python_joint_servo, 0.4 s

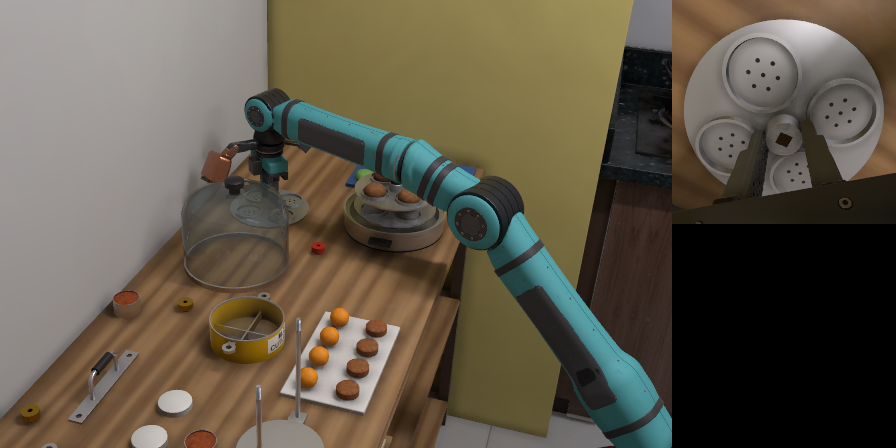R joints 34 42 46 0 92 -64, 875 -548 24, 0 0 -100, -50 87 0, 31. Camera 660 1252 1019, 3 -86 -50, -100 -5 3
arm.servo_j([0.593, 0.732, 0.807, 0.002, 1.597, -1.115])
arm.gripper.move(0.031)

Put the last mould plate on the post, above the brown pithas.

arm.servo_j([0.595, 0.734, 0.745, 0.002, 1.657, -1.117])
arm.gripper.move(0.022)
